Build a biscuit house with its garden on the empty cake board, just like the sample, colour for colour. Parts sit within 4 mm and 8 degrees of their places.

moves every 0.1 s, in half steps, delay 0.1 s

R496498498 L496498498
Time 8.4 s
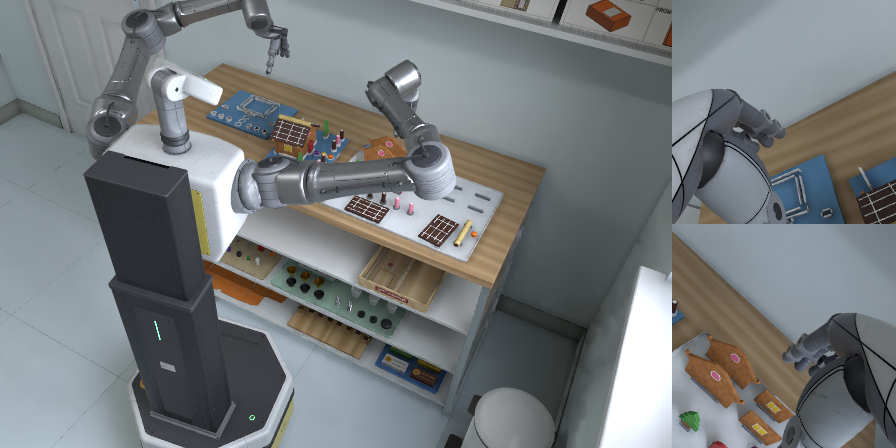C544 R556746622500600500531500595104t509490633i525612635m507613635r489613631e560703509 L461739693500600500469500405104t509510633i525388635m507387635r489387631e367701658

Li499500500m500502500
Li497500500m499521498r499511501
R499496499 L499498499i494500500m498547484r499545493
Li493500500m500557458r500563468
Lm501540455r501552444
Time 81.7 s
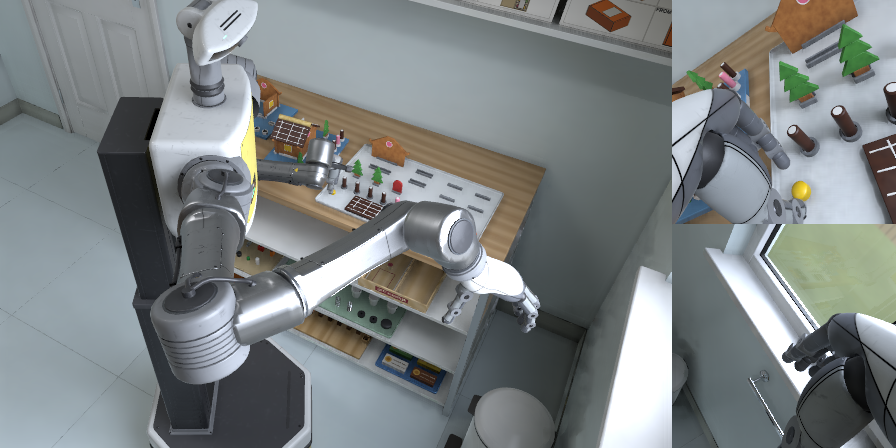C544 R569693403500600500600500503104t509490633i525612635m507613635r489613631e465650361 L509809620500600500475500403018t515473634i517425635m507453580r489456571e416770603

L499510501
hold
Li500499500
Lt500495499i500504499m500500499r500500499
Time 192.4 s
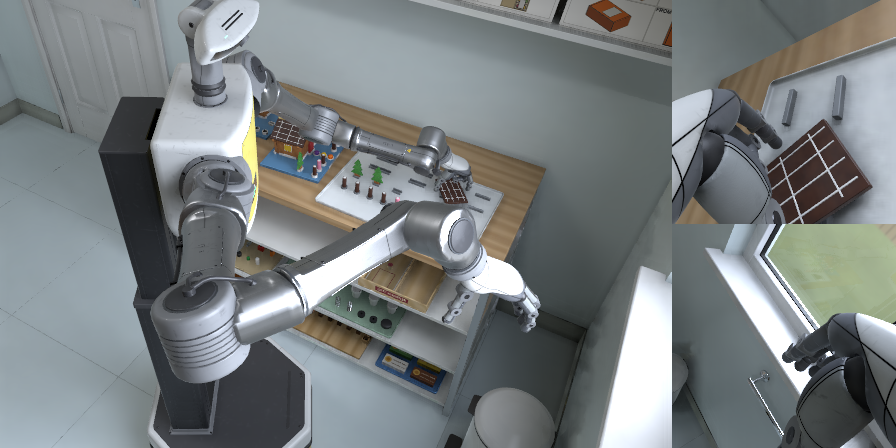C544 R569693403500600500600500503104t509490633i525612635m507613635r489613631e464650361 L607810623498599514401500485061t510502633i516397635m507453580r489457572e496750620

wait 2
Lt500497500i500502500
Lt501494500i500505500
Lt501494500i500505500
Lt501494500i500505500
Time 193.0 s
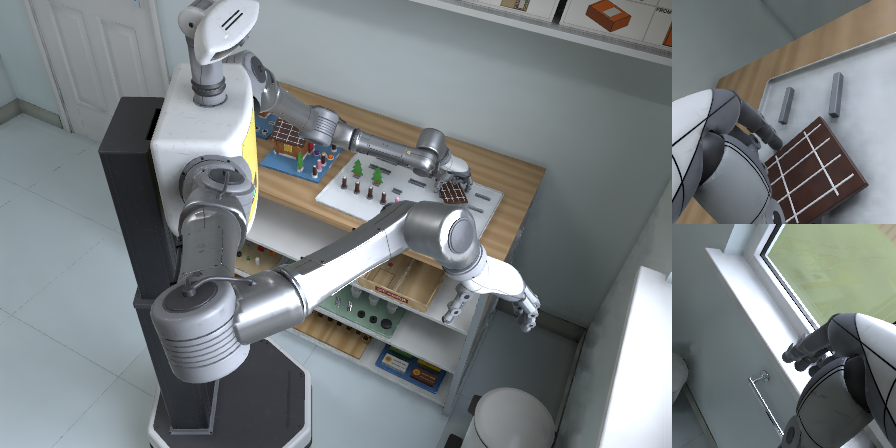C544 R569693403500600500600500503104t509490633i525612635m507613635r489613631e464650361 L607811622498599514401500485056t511499634i516399635m507453580r489457572e495750619

Lt501494500i500505500
Lt501494500i500505500
Lt500498500i500502500
Lt500494500i500506500m500500499r500500499
Lt500489500i500510500m500500496r500500497
Lt501487500i501512500
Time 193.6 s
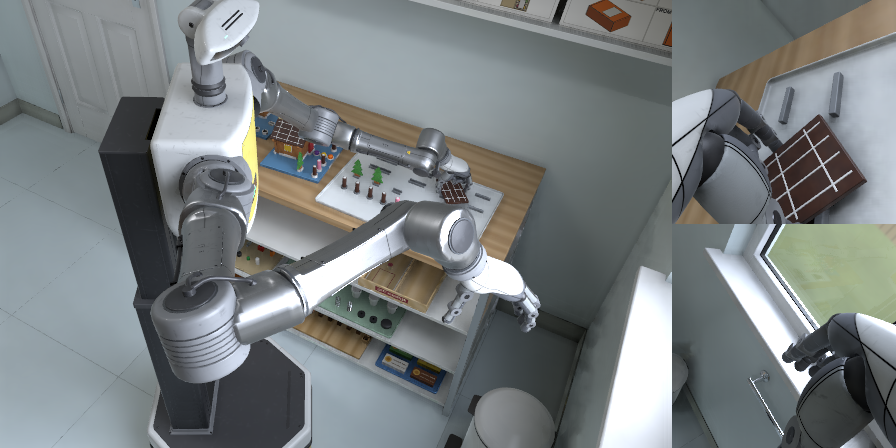C544 R569693403500600500600500503104t509490633i525612635m507613635r489613631e464650361 L607811622498599514401500485048t511493633i516405635m507453580r489457571e495750619

Lt500487500m500500497r500500497
Lt501487500i501514500m500500497r500500497
Lt500487500m500500497r500500497
Lt500487500m500500497r500500497
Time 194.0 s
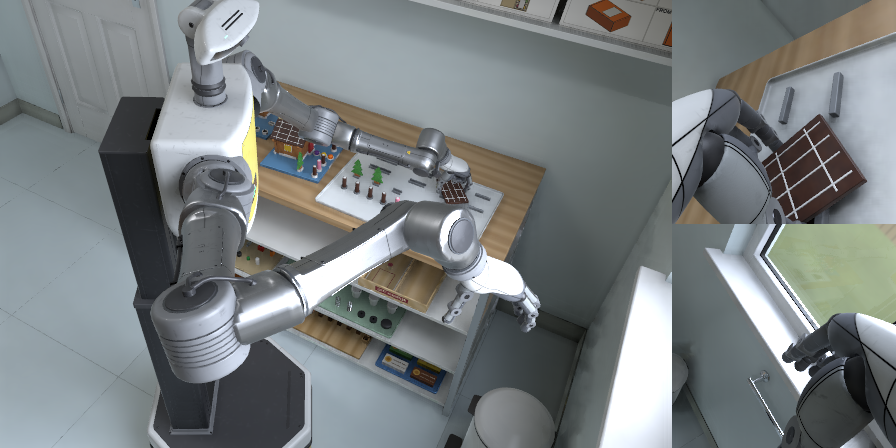C544 R569693403500600500600500503104t509490633i525612635m507613635r489613631e464650361 L607811622498599514401500485047t512492634i517405635m507453575r489457567e495750619

Lt500487500i500513500m500500497r500499497
Lt500487499m500500497r500499497
L499488501t500487499m500500497r500499497
L499478501t501487499m500500497r500499498
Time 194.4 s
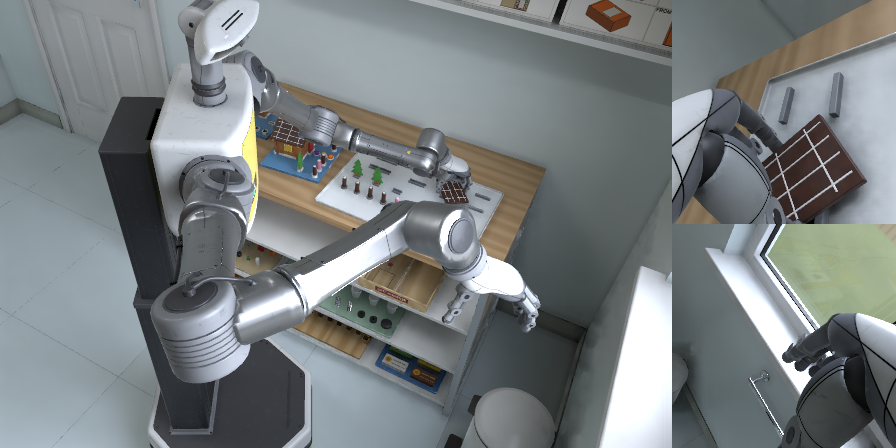C544 R569693403500600500600500503104t509490633i525612635m507613635r489613631e464650361 L607811622498599514401500485047t512492634i516405635m507453571r489456563e496750619

L497470500t500487500m500499498r500499498
L497468500t500487500i501513500m500499498r500498499
L497480500t500487500
L499492501t500487499
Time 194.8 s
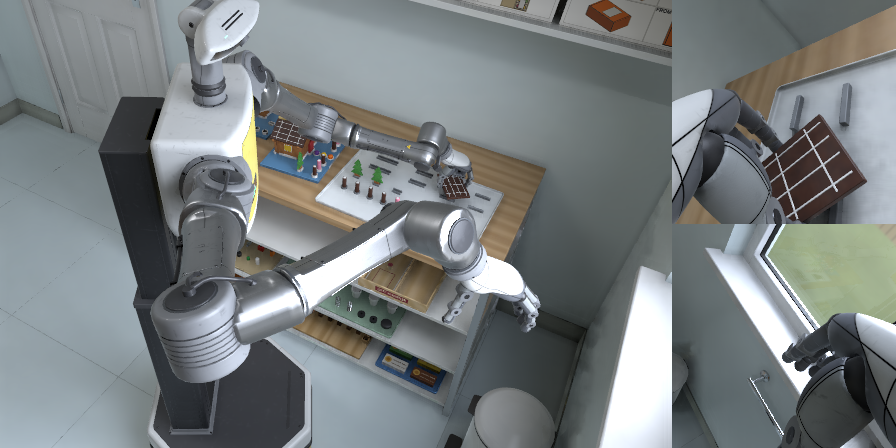C544 R569693403500600500600500503104t509490633i525612635m507613635r489613631e464650361 L607805623498599514401500485047t512492634i516405635m507452568r489454561e495749621

Lt500487499
Lt500487499
L494496503t500487500
L474488516500502503500t500487500
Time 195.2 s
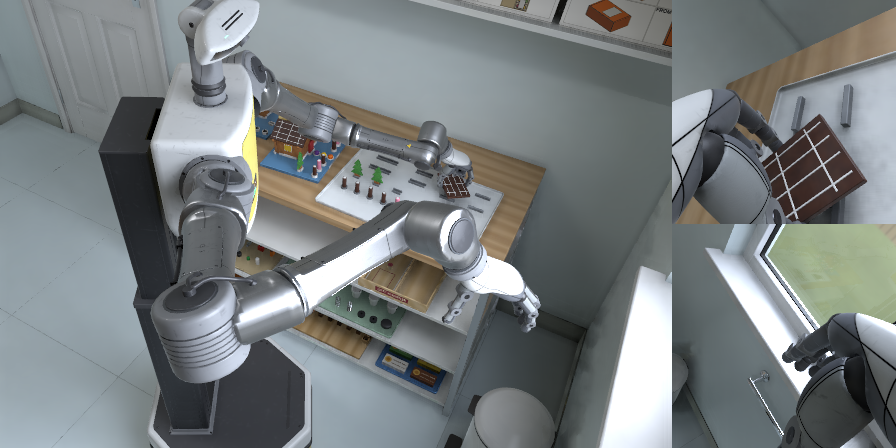C544 R569693403500600500600500503104t509490633i525612635m507613635r489613631e464650361 L607805623498599514401500485047t512492634i517405635m507452568r489453561e495749622

L449480534500504506500t500487500
L429476550498508507500t500487500
L415476561497510508500t500487499
L410476565497510511500t500487499
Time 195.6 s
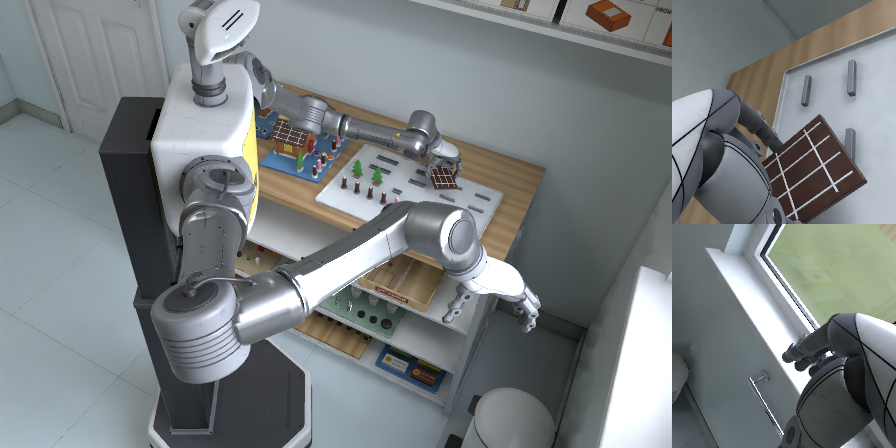C544 R569693403500600500600500503104t509490633i525612635m507613635r489613631e464650361 L596801630495599514401496490047t512492634i517405635m507452568r489453561e487747630

L409476564498510513500t500487499
L409476564498510513500t500487500e433452566
L409478564497510511500t500487500
L409476564498510510500t500487500
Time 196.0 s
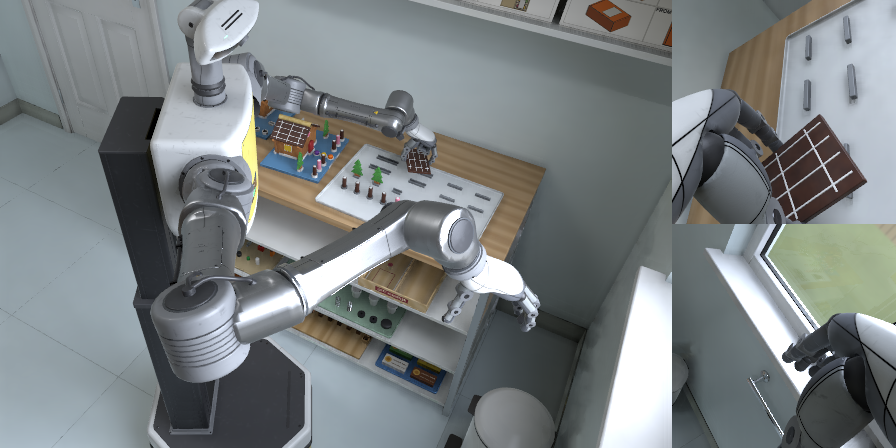C544 R569693404500600500600500503104t509490633i525612635m507613635r489613631e464650361 L576796644488598514401488497047t512492634i517405635m507452568r489453561e471740644

L409476564500512511500t500487499
L409478564500512511500t500487499
L407478562500510511500t500487499
L407478562500510511500t500487500
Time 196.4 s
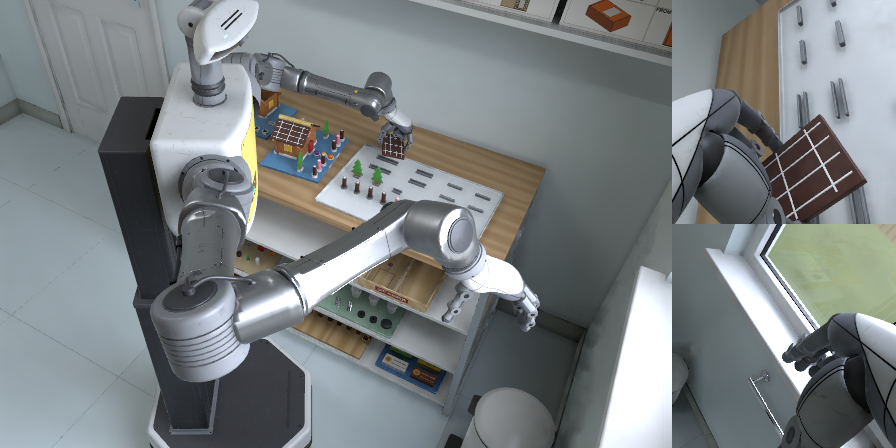C544 R569693404500600500600500503104t509490633i525612635m507613635r489613631e464650361 L556791658483597515402482505047t512492634i517405635m507452568r489453561e455728655

L409478564500510511500t500487500
L409478564500510511500t500487500
L407478562501510513500t500487499
L406478563501510513500t500487499
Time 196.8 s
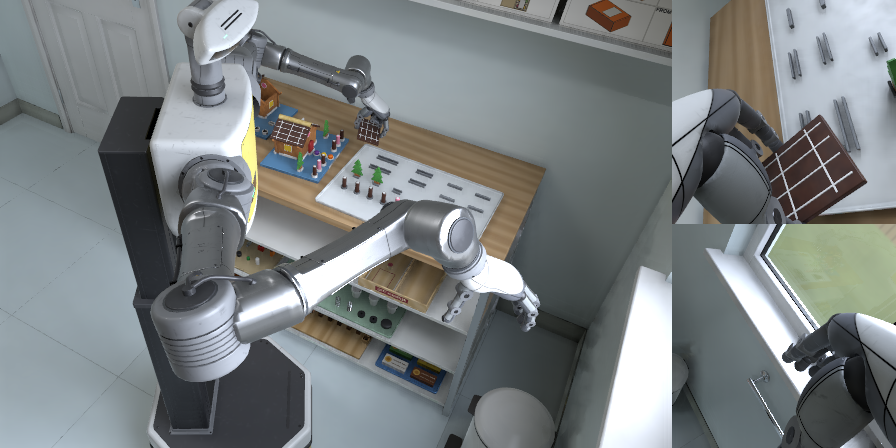C544 R569693404500600500600500503104t509490633i525612635m507613635r489613631e465650361 L536787671476596517404474513047t512492634i517405635m507452568r489453561e441712662

L409478564501510510500t500487499
L409478564501510510500t500487500
L407478562502510511500t500487500
L409480561502510511500t500487500
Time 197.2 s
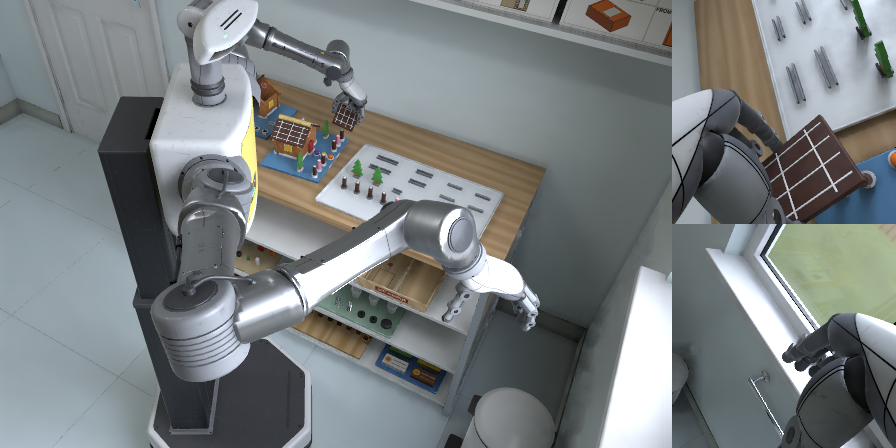C544 R569693404500600500600500503104t509490633i525612635m507613635r489613631e465650361 L517782685471594520408467520047t512492634i517405635m507452568r489453561e430696664

L409482561502510511500t500487499
L407484562502510511500t500487499
L407488562504510513500t500487499
L406494561504510513500t500487500
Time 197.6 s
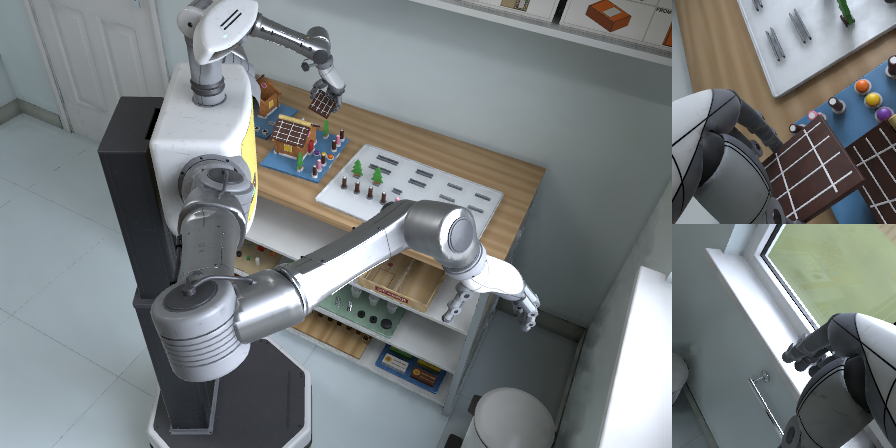C544 R569693404500600500600500503104t509490633i525612635m507613635r489613631e465650361 L497779699466591524412460527047t512492634i517405635m507452568r489453561e421686663

L405496562504510510500t500487500
L406498563504510510500t500487500
L406500563505510511500t500487499
L406500561505510511500t500487499
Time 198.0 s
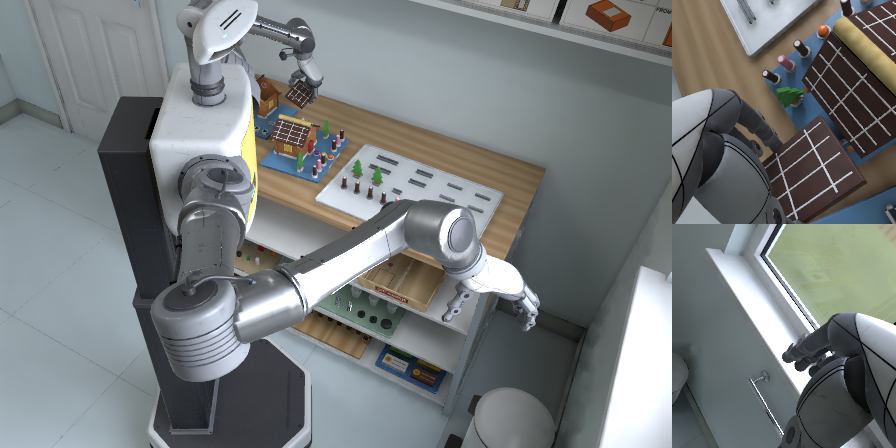C544 R569693404500600500600500503104t509490633i525612635m507613635r489613631e465650361 L477779713462588530418453533047t512492634i517405635m507452568r489453561e414686661

L408498559505510511500t500487499
L408498559505510511500t500487500
L410500559507510510500t500487500
L422514551505508509500t500487500
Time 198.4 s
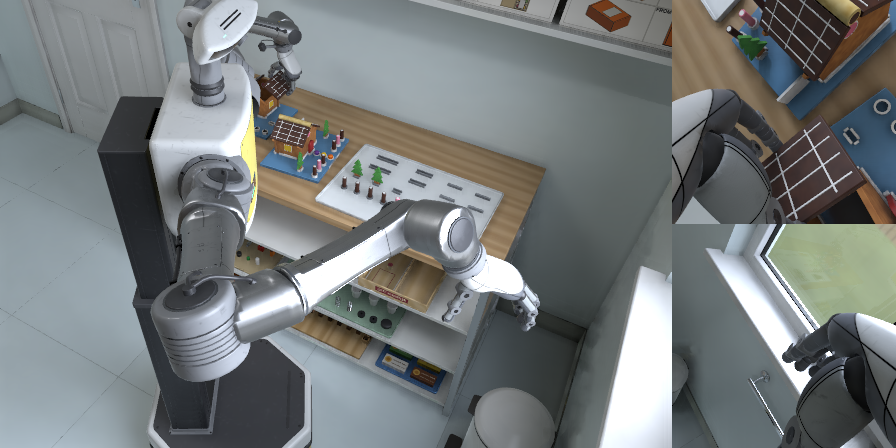C544 R569693404500600500600500503104t509490633i525612635m507613635r489613631e465650361 L456779726458584536424446537047t512492634i517405635m507452568r489453561e409687660

L439526538504506507500t500487499e507522502
L465528522t500487499e510518502
L486524508t500487499
Lt500487499
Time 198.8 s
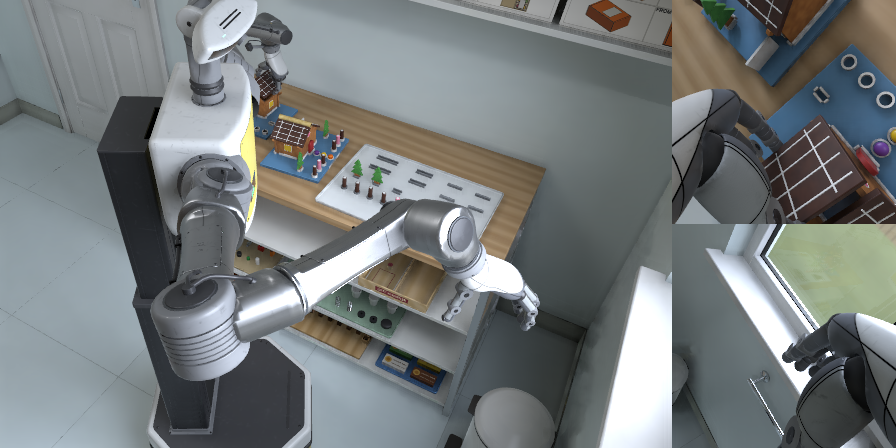C544 R569692404500600500600500503104t509490633i525612635m507613635r489613631e465650361 L446784734457581539428443539047t512492634i517405635m507452568r489453561e410691660

Lt500487500
Lt500487500
L499498499t500487500
Lt500487499
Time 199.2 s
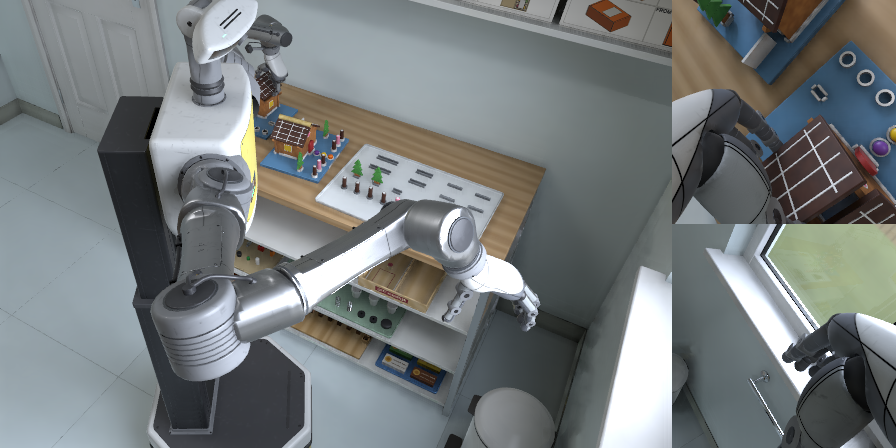C544 R569693404500600500600500503104t509490633i525612635m507613635r489613631e465650361 L446785734456581539428443539047t512492634i517405635m507452568r489453561e410693660

L499500499t500487499
L499508499t500487499
L497516497501500501500t500487500
L499518499t500487500
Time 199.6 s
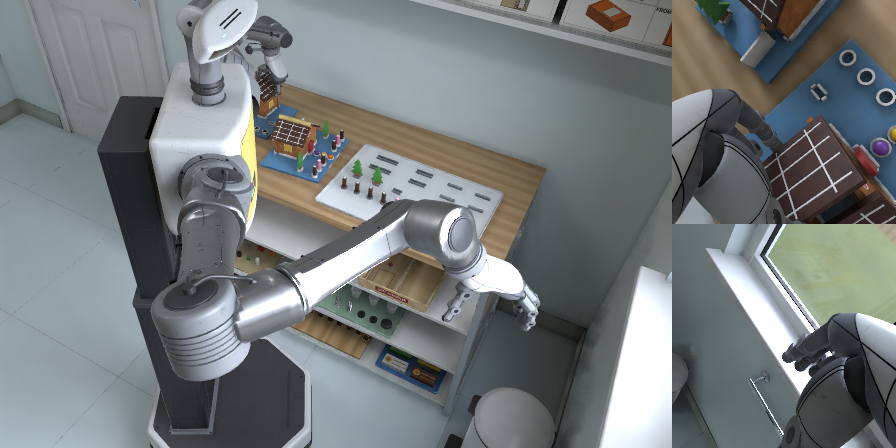C544 R569693404500600500600500503104t509490633i525612635m507613635r489613631e465650361 L446787734456581539428442538047t512492634i517405635m507452568r489453561e411694660

L499514499t500487500
L500510497t500487499
L500506497t500487499
Lt500487499
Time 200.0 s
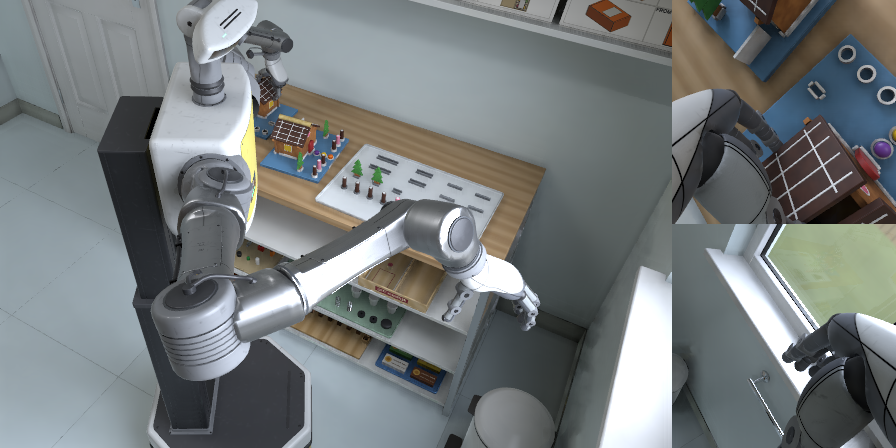C544 R569693404500600500600500503104t509490633i525612635m507613635r489613631e465650361 L446790734456581539428442538047t512492634i517405635m507452568r489453561e412696660

Lt500487499
L497498497t500487500
Lt500487500
Lt500487500
Lt500487499
Lt499494500i500507500
Lt500501500i500501500
Li500499500
hold
Lt500501500i500499500
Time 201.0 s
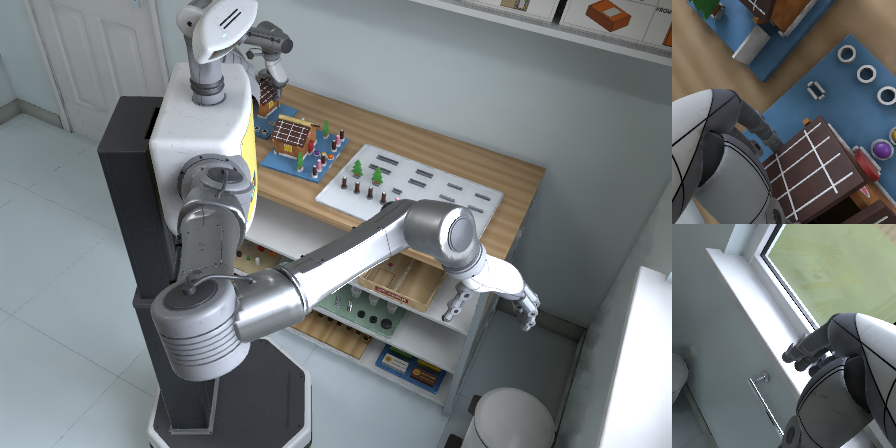C544 R569693404500600500600500503104t509490633i525612635m507613635r489613631e465650361 L446790734456581539428442538050t511494634i516404635m507452568r489453561e412697660

Li500499500
Lt499503500i500497500
Lt500502500i500498500
Lm500500501r500501501
Lm500501506r500502505
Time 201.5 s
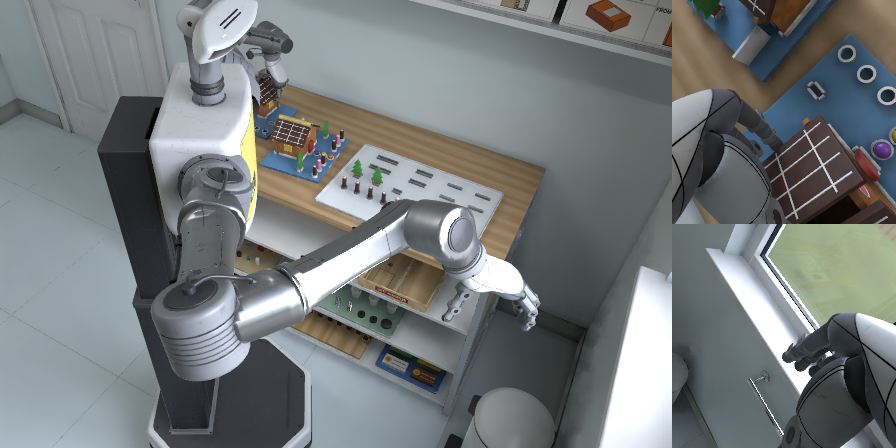C544 R569693404500600500600500503104t509490633i525612635m507613635r489613631e465650361 L446790734456581539428442538053t511496634i516401635m507452568r489453561e412697660

L503490497r500503507
L512476492m500500507r500502507
L515462489m500500506r500501505
L510454490m500500506r500500503
